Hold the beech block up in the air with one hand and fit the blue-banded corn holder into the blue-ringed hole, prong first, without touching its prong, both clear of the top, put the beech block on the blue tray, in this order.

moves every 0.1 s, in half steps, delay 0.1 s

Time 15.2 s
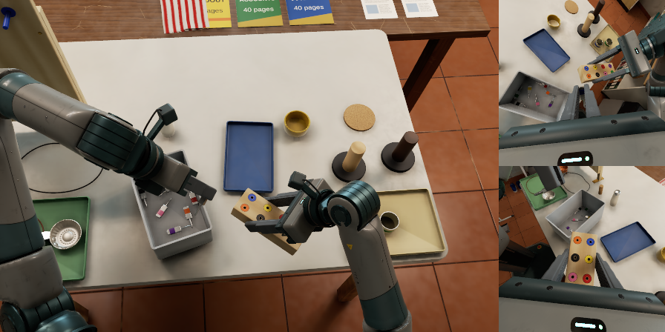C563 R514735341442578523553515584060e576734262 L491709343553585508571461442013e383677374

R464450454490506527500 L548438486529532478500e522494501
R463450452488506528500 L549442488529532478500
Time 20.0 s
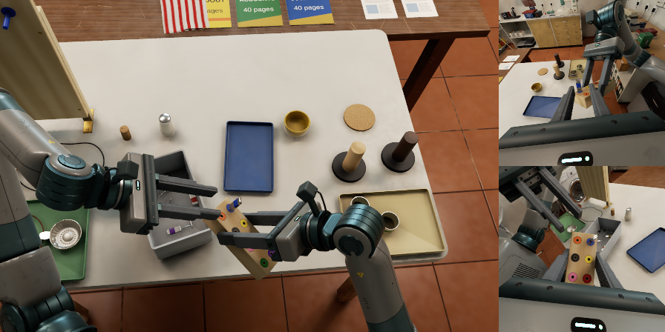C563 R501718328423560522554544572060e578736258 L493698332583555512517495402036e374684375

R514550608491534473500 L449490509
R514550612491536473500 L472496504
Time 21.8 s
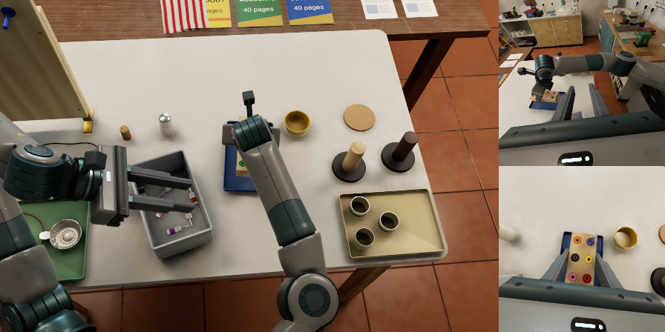C563 R511763406501587550600501495060e537721293 L483696335582555512518495402036e365690374

hold
hold
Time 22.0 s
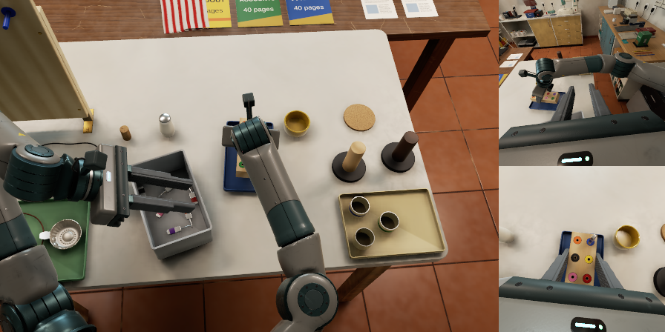C563 R511765406501587550600502494060e537722293 L483696334582555512517495402036e365690374

hold
hold
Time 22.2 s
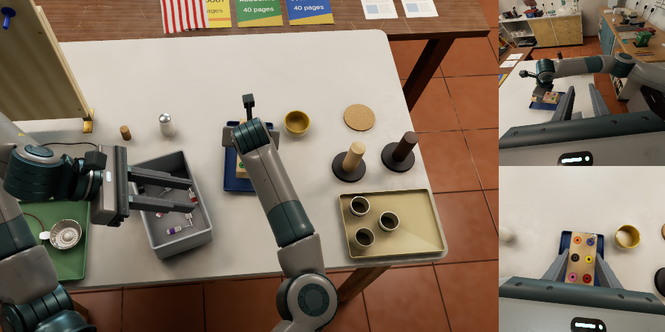C563 R511765406501587550600502495060e537722293 L483696334582555512517495402036e365690374

hold
R500494496
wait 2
R500502496
R500510496
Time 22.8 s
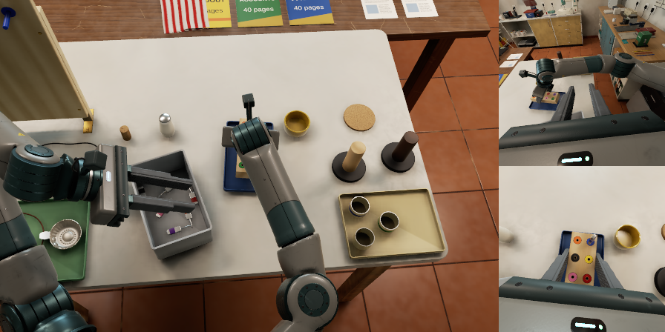C563 R511765406501587550600502494060e537722293 L483696334582555512517495402036e365690374

R500522496499500503500
R498528497e495530507
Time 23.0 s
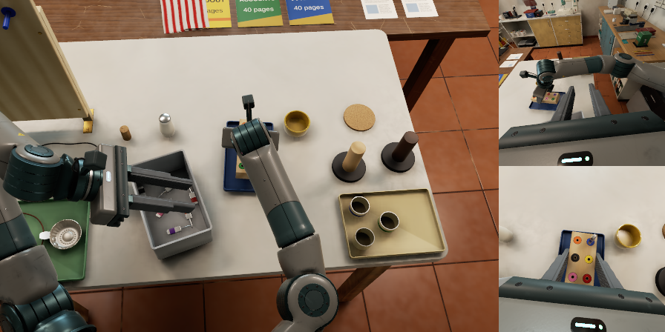C563 R511767406501587550600502494060e538723293 L483696334582555512517495402036e365690374

R498528497e498530504
R498526497498498501500
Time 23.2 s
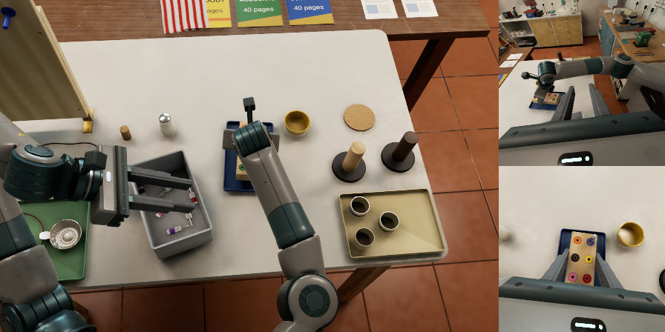C563 R511769406500587550600503494060e538725293 L483696334582555512517495402036e365690374

R501516497
R500510496
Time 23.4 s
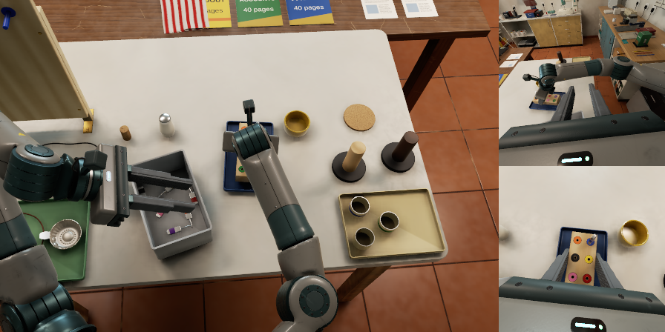C563 R511772406500587549600503495060e538727293 L483696334582555512517495402036e365690374

R500504496
hold
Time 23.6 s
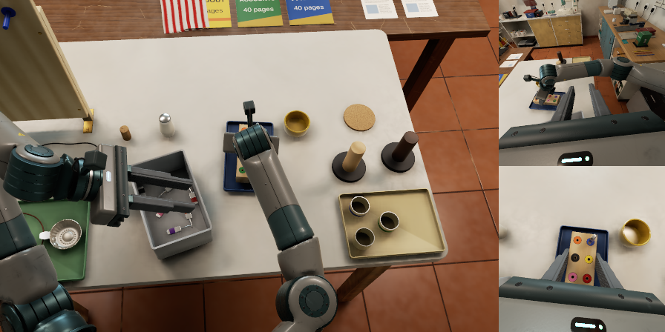C563 R511773406500587549600503495060e538728293 L483696334582555512517495402036e365690374

hold
R501500497498500501518
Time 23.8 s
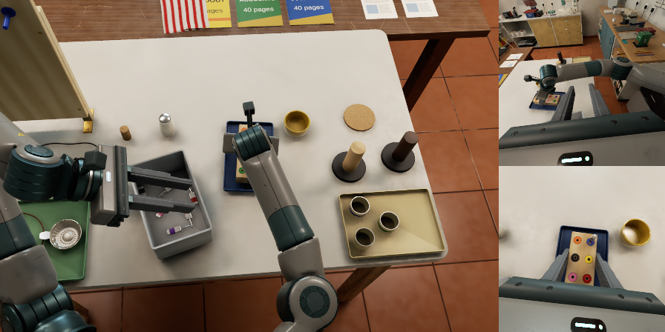C563 R511773406500587550600503495060e538728293 L483696334582555512517495402036e365690374

hold
hold
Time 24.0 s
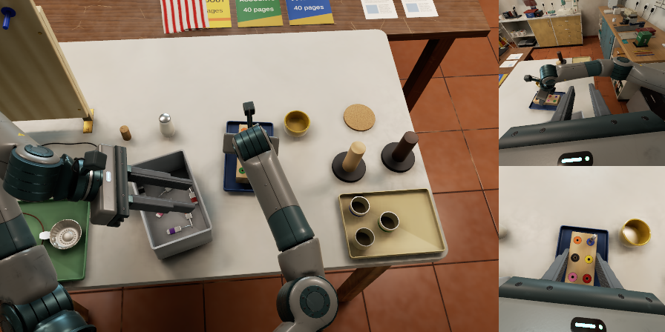C563 R511773406500587549600503495074e538728293 L483696334582555512517495402036e365690374

R498498497
R500496496
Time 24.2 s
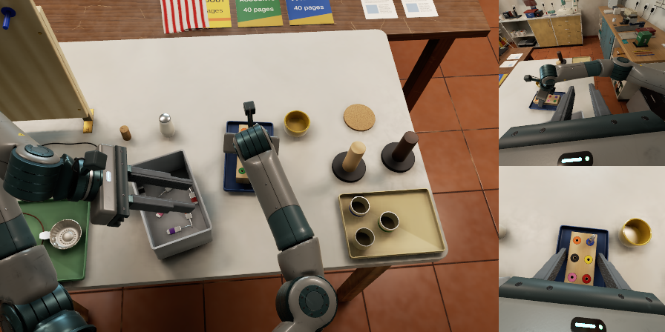C563 R511773406500587549600503495078e538728293 L483696334582555512517495402036e365690374

R499488491
R499478487
R500458477
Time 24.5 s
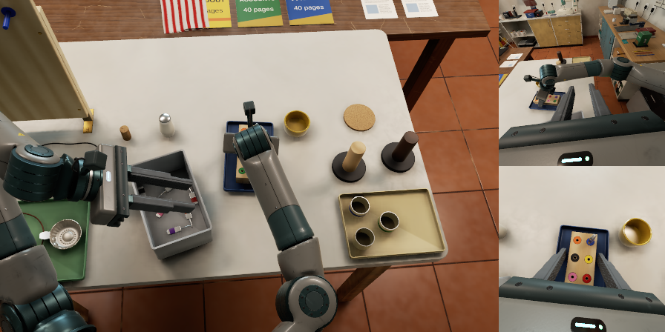C563 R511773406500587549600503495078e538728293 L483696334582555512517495402036e365690374

R501438467
R502414460
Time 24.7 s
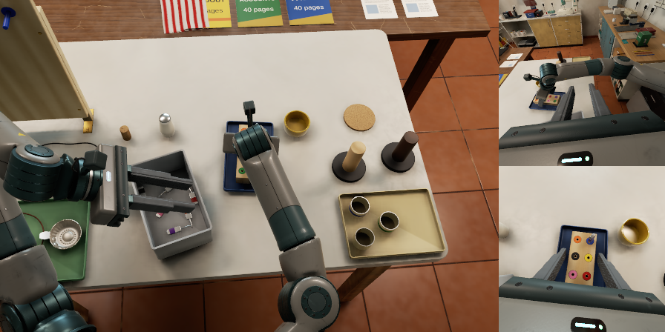C563 R511770404500587549600503495078e539727292 L483696334582555512517495402036e365690374

R501396458
R499388463
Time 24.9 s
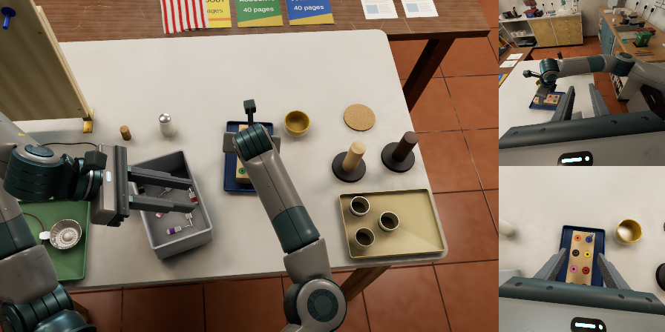C563 R511764401500587549600503495078e542723291 L483696334582555512517495402036e365690374

R497388471500500500500
R500406479
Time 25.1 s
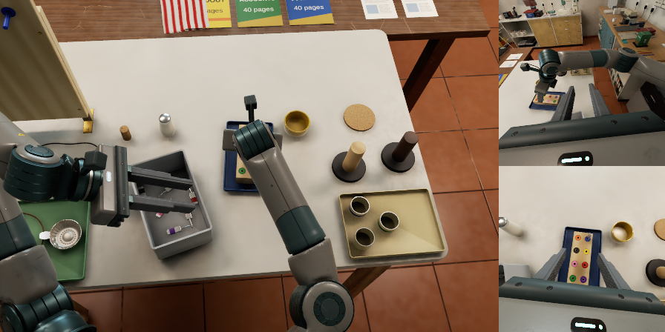C563 R511755398500587549600503495078e544718289 L483696334582555512517495402036e365690374

R501430486
R499460491
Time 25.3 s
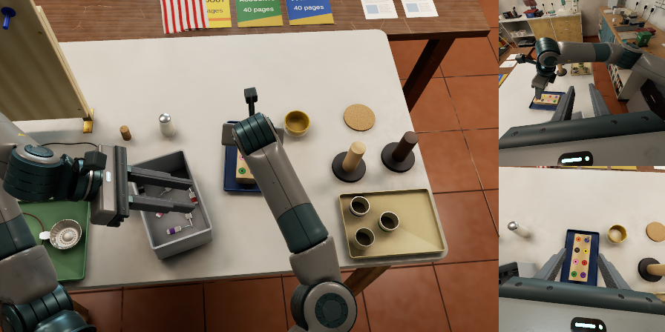C563 R511746396500587549600503495078e543712288 L483696334582555512517495402036e365690374

hold
hold
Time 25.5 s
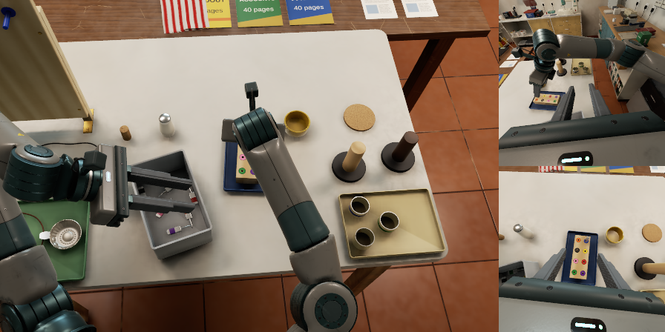C563 R511741396500587549600503495078e543710288 L483696334582555512517495402036e365690374

hold
hold
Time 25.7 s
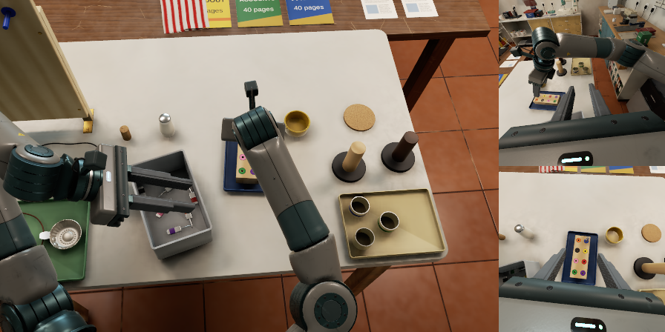C563 R511741396500587549600503495078e542709288 L483696334582555512517495402036e365690374

hold
hold
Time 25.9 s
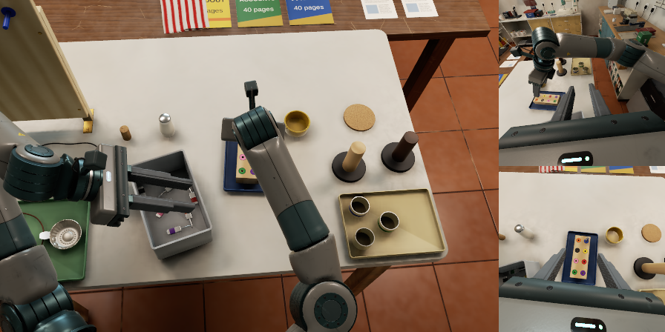C563 R511741396500587549600503495078e542709288 L483696334582555512517495402036e365690374

R501498497
hold
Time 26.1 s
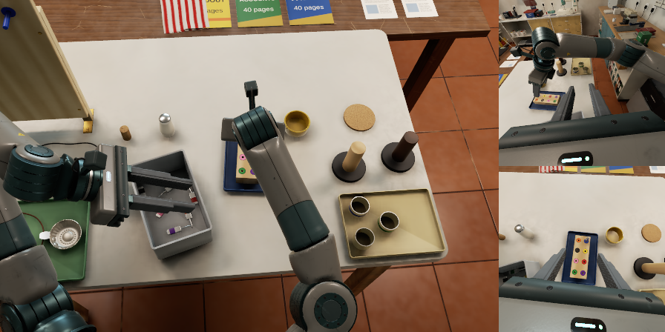C563 R511741396500587549600503495078e542709288 L483696334582555512517495402036e365690374

hold
hold
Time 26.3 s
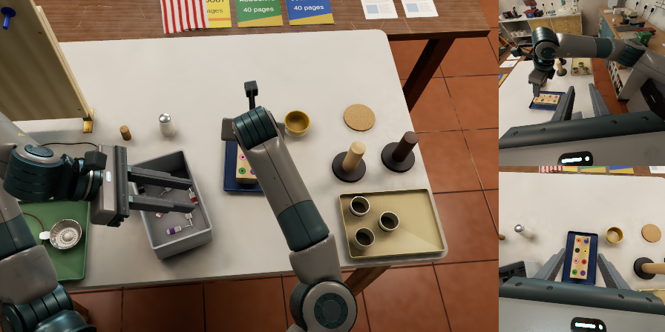C563 R511741396500587549600503495078e542709288 L483696334582555512517495402036e365690374

done
